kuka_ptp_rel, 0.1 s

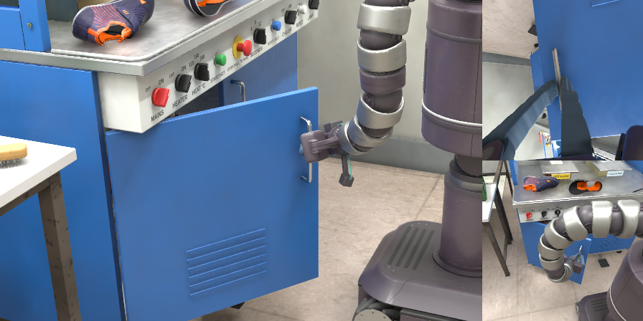R joints -73 32 0 23 109 -20 8, 385 188 529, 70 -55 -46, 62 78 0, 11. Torso joints 74. Camera -261 1890 1314, 40 -82 -41, -91 -42 -4

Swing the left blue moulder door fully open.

PTP_REL {A1 -0.27, A2 0.00, A3 0.12, A4 -0.11, A5 0.55, A6 -0.02, A7 -0.50}
GRIP(39.4)
